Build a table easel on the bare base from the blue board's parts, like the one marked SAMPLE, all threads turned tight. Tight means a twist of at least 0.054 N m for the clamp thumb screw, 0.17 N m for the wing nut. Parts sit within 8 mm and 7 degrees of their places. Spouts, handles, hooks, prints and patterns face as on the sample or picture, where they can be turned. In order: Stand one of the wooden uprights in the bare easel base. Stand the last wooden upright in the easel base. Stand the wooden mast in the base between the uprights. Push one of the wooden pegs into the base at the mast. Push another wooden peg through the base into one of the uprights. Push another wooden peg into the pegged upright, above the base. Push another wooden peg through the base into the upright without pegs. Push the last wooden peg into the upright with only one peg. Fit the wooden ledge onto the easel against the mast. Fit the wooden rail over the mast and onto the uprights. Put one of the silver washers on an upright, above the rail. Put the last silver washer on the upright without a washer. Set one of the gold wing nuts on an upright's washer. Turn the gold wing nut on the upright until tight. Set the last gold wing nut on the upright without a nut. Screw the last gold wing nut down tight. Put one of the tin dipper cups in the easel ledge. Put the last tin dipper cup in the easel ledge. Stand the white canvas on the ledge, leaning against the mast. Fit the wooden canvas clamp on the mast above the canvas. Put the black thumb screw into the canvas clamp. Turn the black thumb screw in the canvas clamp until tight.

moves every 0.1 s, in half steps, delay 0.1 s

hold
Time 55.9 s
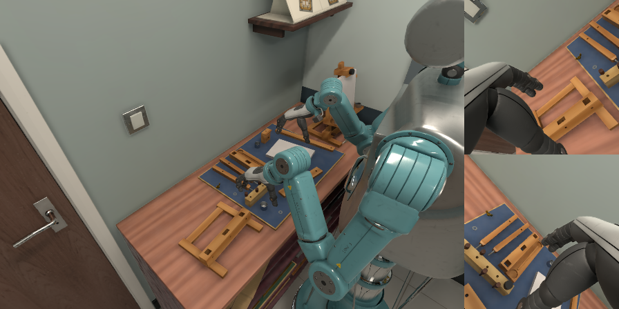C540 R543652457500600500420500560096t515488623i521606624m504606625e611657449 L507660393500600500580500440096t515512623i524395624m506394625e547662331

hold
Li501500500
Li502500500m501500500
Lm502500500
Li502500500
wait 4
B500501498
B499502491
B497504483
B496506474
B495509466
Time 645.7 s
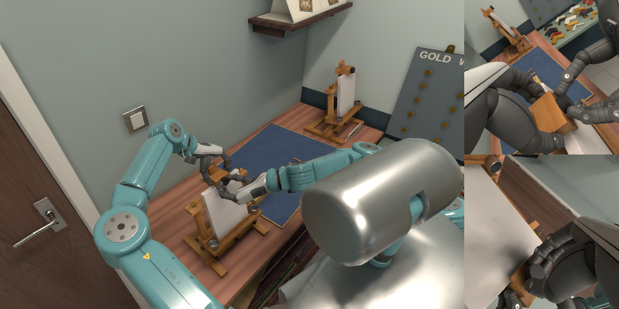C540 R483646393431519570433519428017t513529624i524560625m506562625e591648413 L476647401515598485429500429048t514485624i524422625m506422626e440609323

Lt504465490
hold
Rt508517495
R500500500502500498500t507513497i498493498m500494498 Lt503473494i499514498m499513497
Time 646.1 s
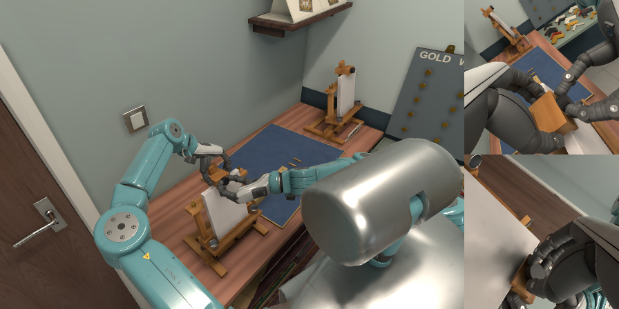C540 R484646393431519570430505429016t511529624i525559626m506562625e593654411 L476647401515598485429500429048t515485624i524422625m506422626e441609323

R500500500513498487500t502505499i499498499m500498499 Lt501491499i500505499m500504499
R500500500525494476500t500499500i500501500m500501500 Lt500501500i500499500m500499500
R498500500525494474500t499499500i500501500 Lt500501500i500499500
R500500500519496481500t499498500i500501500m500502500 Lt500501500i500498500m500498500
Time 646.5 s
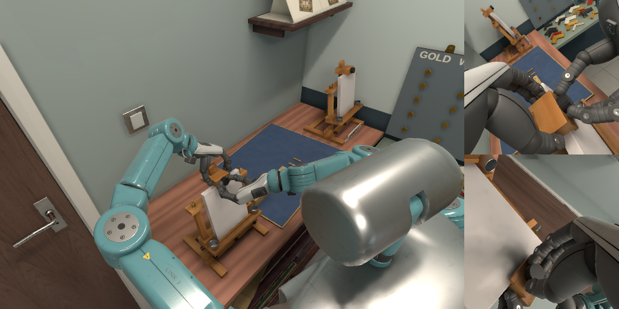C540 R484646393431518570433521429019t512528624i525561626m506563625e592649412 L476647401515598485429500429051t515487624i524421625m506420626e441609323

R500500500509498489500t499498500i500502500m500503500 Lt500502500i500498500m500498500
R502500498t500495500i500507500m500506500 Lt500506500i500494500m500494500
R509498489t502491500i499514499m500509500 Lt500510500i500490500m500491500
R519494481t503493500i499511499 L500498500t500507500i500493500m500493500
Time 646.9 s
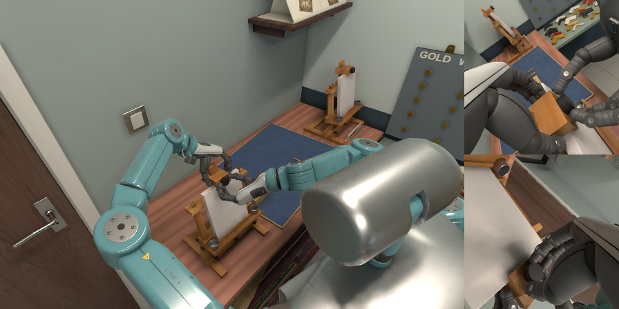C540 R484646393431519570436530429027t512524624i525565626m506568625e590643414 L476647401515598485429500429059t515491624i524417625m506416626e440609323

R534490466t503497500i499507500 L498490500t500503500i500497500
R545488455 L496480502m500500499
R540490460 L494462506
R526492472i500499500 L492446508
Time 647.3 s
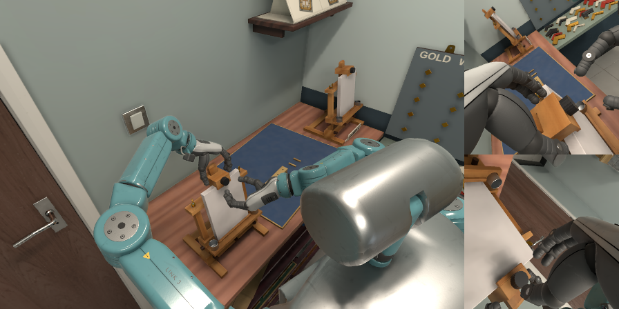C540 R491644385431519570436530429040t515519624i524574626m506574625e591643414 L476644401515598485429500429069t515496624i524411625m506411625e441608323

R513496485 L491434511
L491430511
L491432511
L490438509
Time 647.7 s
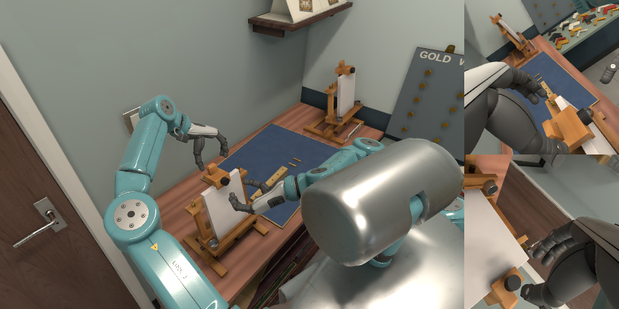C540 R494644383431519570436530429039t515520624i524574626m506574625e591643414 L474630403515598485429500429069t515495624i524411625m506412625e446603327

L494454506
L496472504
L498488502
hold
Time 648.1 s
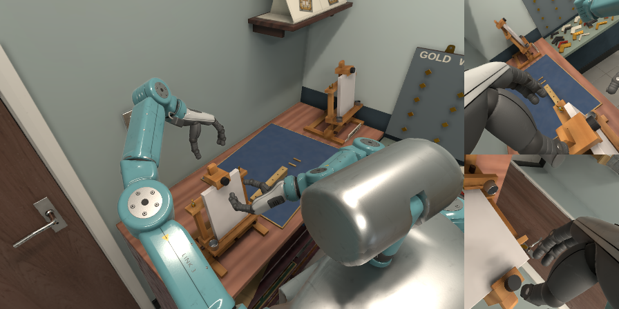C540 R494644383431519570436530429039t515520624i524574626m506574625e591643414 L473621404515598485429500429069t515495624i524411625m506412625e452599331

hold
L500500500
B499500500
B491501500
B477502500
B462503499
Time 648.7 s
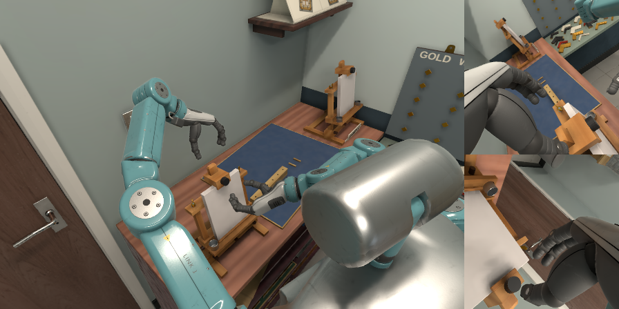C540 R495644381431519570436530429039t515520624i524574626m506574625e591643413 L473622403515598485429500429069t515495624i524411625m506412625e453599330

B451504499
B447504499
B450504499
B458504499
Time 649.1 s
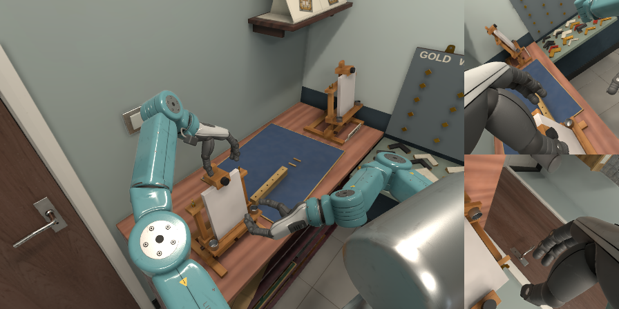C540 R505644361431519570436530429039t515520624i524574626m506574625e601643395 L484621383515598485429500430069t515495624i524411625m506412625e462599312

B472503499
B488501500
hold
hold
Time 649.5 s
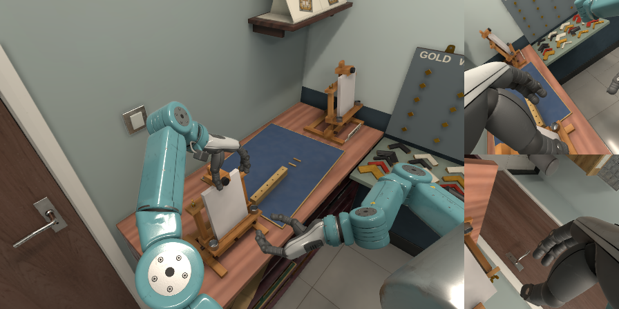C540 R510643352432519570436530430039t515520624i524574626m506574625e607643383 L489621374515598485429500430069t515495624i524411625m506412625e468599300

hold
hold
hold
hold
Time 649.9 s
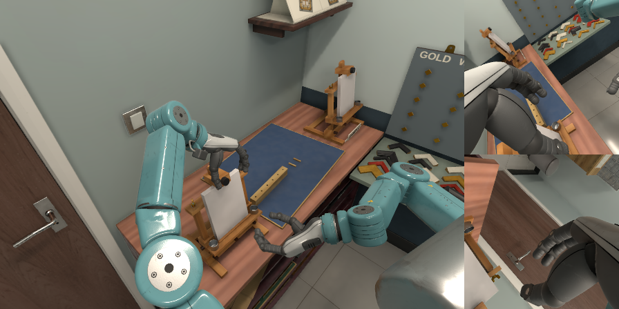C540 R510644353431519570436530430039t515520624i524574626m506574625e606643383 L488621374515598485429500430069t515495624i524411625m506412625e468599301

hold
hold
hold
hold
